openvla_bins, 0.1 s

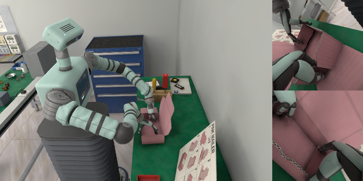R 71 262 1173, 2 90 43, 100 0 -5, 81, tips 13 -12 103, 18 89 104, 5 91 105. L 120 196 1336, 31 80 52, -2 -54 84, 0, tips 11 -30 104, 17 -38 104, 3 -40 104. Base. Camera 1745, -6 -84 -55

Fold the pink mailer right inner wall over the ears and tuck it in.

127 129 127 126 127 129 235 128 129 129 128 128 128 128 128 128 128 128 128 128 128 128 1 128 128 128 128 128 128 128 128 128 128 128 128
